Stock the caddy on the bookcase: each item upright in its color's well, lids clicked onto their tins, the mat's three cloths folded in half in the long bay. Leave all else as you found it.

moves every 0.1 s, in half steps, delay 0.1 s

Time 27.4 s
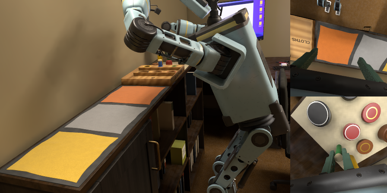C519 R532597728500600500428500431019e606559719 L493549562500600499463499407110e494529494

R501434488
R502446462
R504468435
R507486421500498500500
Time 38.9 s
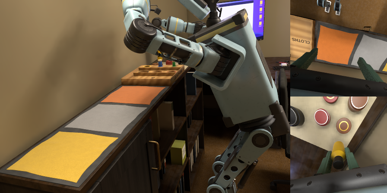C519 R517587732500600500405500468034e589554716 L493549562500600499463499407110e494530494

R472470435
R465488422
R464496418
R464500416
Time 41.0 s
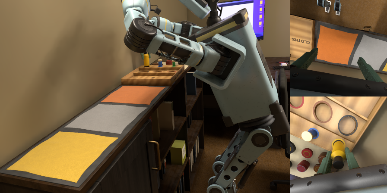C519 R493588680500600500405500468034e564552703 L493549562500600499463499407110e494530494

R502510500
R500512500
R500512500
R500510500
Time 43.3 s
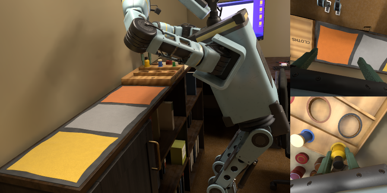C519 R493597680500600500405500468034e565556704 L493549562500600499463499407110e494530494

R498500500
hold
hold
hold
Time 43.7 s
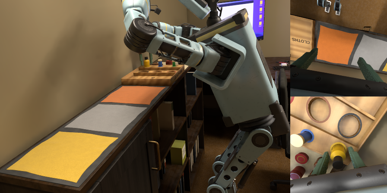C519 R493597680500600500405500468052e565556704 L493549562500600499463499407110e494530494

R500484500
R500464500
R500440500
R502430504500502500505
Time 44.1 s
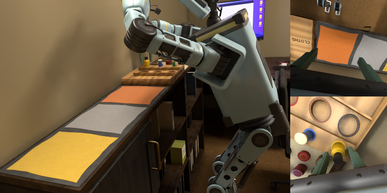C519 R493590680500600500405500468052e564553704 L493549562500600499463499407110e494530494

R517438522500506500500e517464504
R531462545500512500508e536468518
R543482561500516500500e556480530
R548498567500516500505
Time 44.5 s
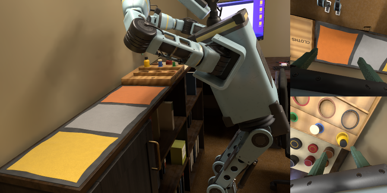C519 R499580688500600500403500475064e571546706 L493549562500600499463500407110e494530494

R546522565500516500500
R539540554500514500500
R524558533
R510566513
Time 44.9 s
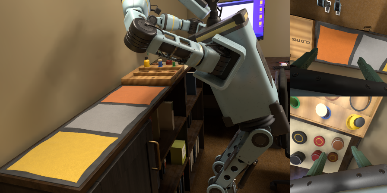C519 R507588699500600500401500484069e581551713 L493549562500600499463499407110e494530494

R500556502
R500536500500502500500
R500518500
R500506500
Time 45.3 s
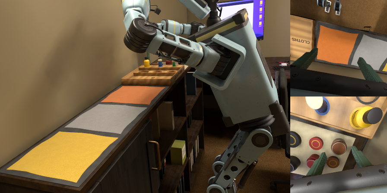C519 R507597699500600500401500485069e582555714 L493549562500600499463499407110e494530494

hold
hold
R500508498
R500520498
R500532500
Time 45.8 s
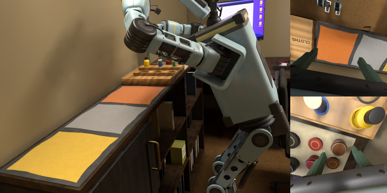C519 R507599699500600500401500485069e582556714 L493549562500600499463499407110e494530494

R500536500500498500500e502508502
R500530500
R500520500
R500512500
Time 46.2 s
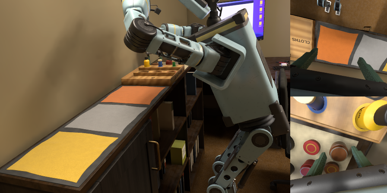C519 R507605699500600500401500484069e583558714 L493549562500600499463499407110e494530494

hold
hold
R500498500500500500495
hold
R500500500500500500495
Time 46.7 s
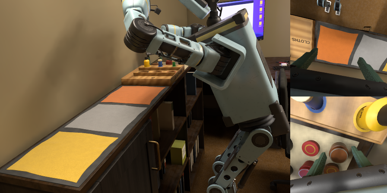C519 R507605699500600500401500484064e583558714 L493549562500600499463499407110e494530494

hold
R500500500500500500495
hold
R500500500500500500495
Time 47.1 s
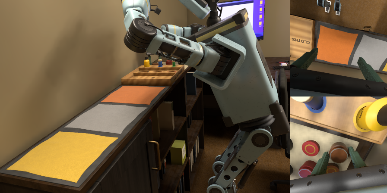C519 R507605699500600500401500484054e583558714 L493549562500600499463499407110e494530494

hold
R500500500500500500495
hold
hold
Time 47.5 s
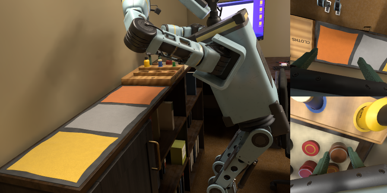C519 R507605699500600500401500484049e583558714 L493549562500600499463499407110e494530494

hold
R502484500
R504464498
R504440498
R505426495
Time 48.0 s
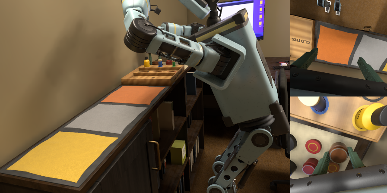C519 R508598699500600500401500484049e583555714 L493549562500600499463499407110e494530494

R507416491
R508420481e491464491
R505442455500502498500e484466488
R502468431e478478486
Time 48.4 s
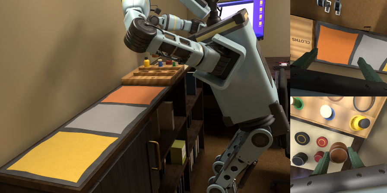C519 R509582694500600500401500485049e581549712 L493549562500600499463499407110e494530494

R500486417e476486487
R498494414
R500500411
R498498414
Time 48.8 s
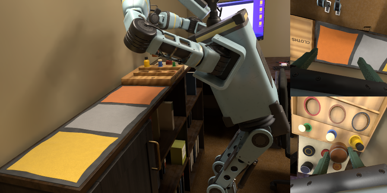C519 R509581675500600500401500485049e575546709 L493549562500600499463499407110e494530494

R498500414500500500500
R498506416
R500528430e472498481
R500552450
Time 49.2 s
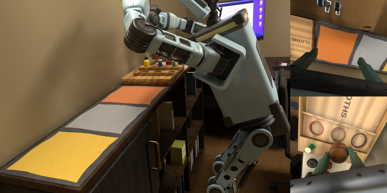C519 R509583658501600500401501485049e568545704 L493549562500600499463499407110e494530494

R501566476
R501570492
R500554500
R500536500
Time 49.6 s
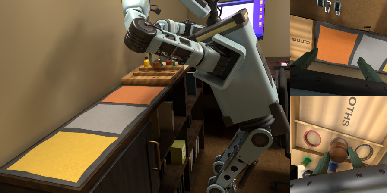C519 R509597654501600500401501485049e566551705 L493549562500600499463499407110e494530494

R500518500
hold
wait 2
R500500500
R500504500
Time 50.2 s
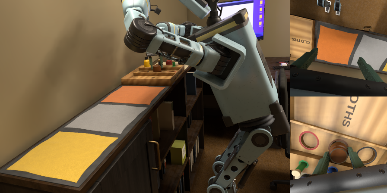C519 R508599654501600500401501485049e566552705 L493549562500600499463499407110e494530494

R502508500
R502512500
R500512500
R500510500
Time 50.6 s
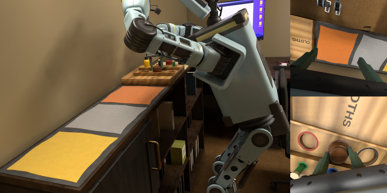C519 R509601654501600500401501485049e566553705 L493549562500600499463499407110e494530494

R500510500
R500512500
R500512502
R500508500
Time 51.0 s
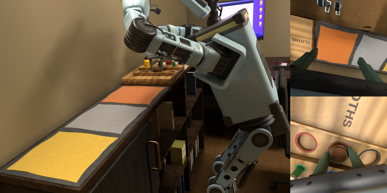C519 R509604655501600500401501485049e566555705 L493549562500600499463499407110e494530494

R500506500
hold
R500500500
hold
hold
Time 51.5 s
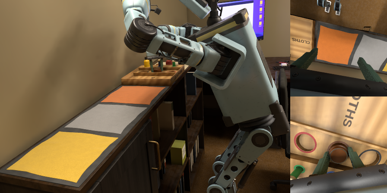C519 R509604655500600500401500485049e566555705 L493549562500600499463499407110e494530494

hold
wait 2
R500500500500500500510
hold
hold
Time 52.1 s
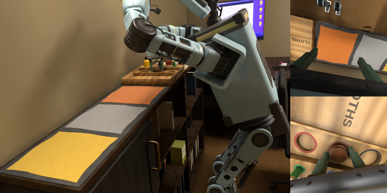C519 R509604655500600500401500485059e566555705 L493549562500600499463499407110e494530494

hold
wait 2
R500482500
R500462500
R498438498
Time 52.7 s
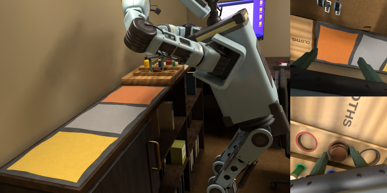C519 R509600655500600500401500485059e566553705 L493549562500600499463499407110e494530494

R500424502500498500500
R509426523
R518444548500498500500
R526472569500496500500
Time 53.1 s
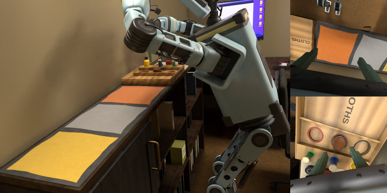C519 R510585659500600500401500484059e570548706 L493549562500600499463500407110e494530494

R532492581500496500503e562502535
R532502585500496500500
R532502587500496500503
R532502587
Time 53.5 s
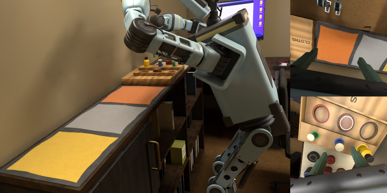C519 R518585677500600500402500481063e583550713 L493549562500600499463500407110e494530494

R532502587500496500500
R532502587
R534502587502496500500
R534504587502496500503e554506512
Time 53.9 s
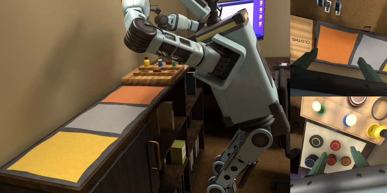C519 R525585696500600500402500478063e596553717 L493549562500600499463500407110e494530494

R532510585e547504509
R524532570500498500500
R520560550
R511574527
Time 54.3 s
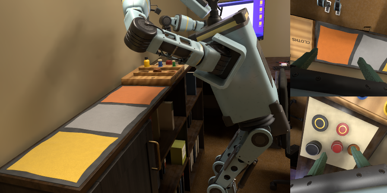C519 R531592711500600500403500476066e605556719 L493549562500600499463499407110e494529494

R503574508
R500560500500498500500
R500538498
R500518500
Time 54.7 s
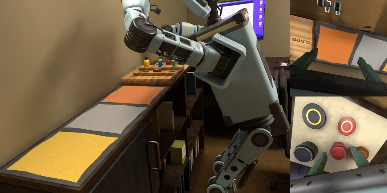C519 R531605712500600500403500475066e607560719 L493549562500600499463499407110e494529494

R500506500
hold
hold
R500500500500500500495
hold
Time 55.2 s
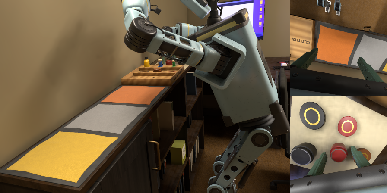C519 R531605712500600500403500475061e608560719 L493549562500600499463499407110e494529494

R500500500500500500495
hold
R500500500500500500495
hold
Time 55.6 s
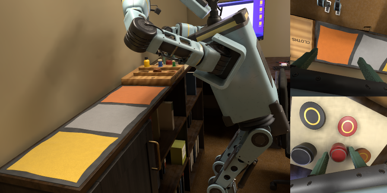C519 R531605712500600500403500475051e608560719 L493549562500600499463499407110e494529494

R500500500500500500495
hold
R500500500500500500495
hold
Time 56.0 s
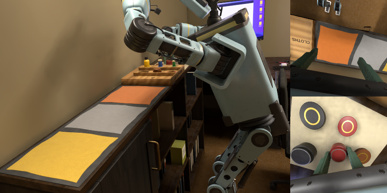C519 R531605712500600500403500475045e608560719 L493549562500600499463499407110e494529494

hold
R500500500500500500505
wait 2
R500482500
R500460500
R498434498500502500500
R499420494
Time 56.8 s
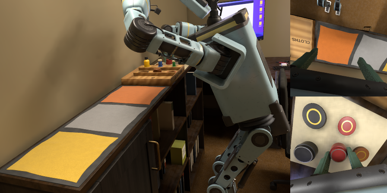C519 R531600712500600500403500476045e607559719 L493549562500600499463499407110e494529494

R499416474e481468496
R498428452e477470495
R500454430502500498500e475480495
R500478413e475484495
